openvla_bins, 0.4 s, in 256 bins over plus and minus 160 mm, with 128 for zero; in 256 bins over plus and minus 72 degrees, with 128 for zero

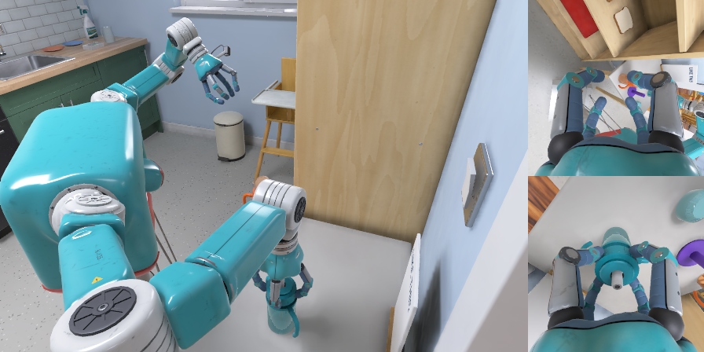R 33 219 650, 4 82 57, 26 -56 79, 51, tips 0 -30 122, 32 0 122, 0 34 122, -32 0 122. L -107 -246 1011, 61 77 19, 78 -52 -35, 46, tips 0 29 123, 30 0 123, 0 -30 123, -29 0 123. Base. Camera 657, -3 -83 -56

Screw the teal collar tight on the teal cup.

127 125 126 128 128 127 112 128 107 137 157 126 141 128 158 141 99 126 141 128 128 128 128 128 128 93 128 128 128 128 128 128 128 128 128 128 128 128 128 128 128
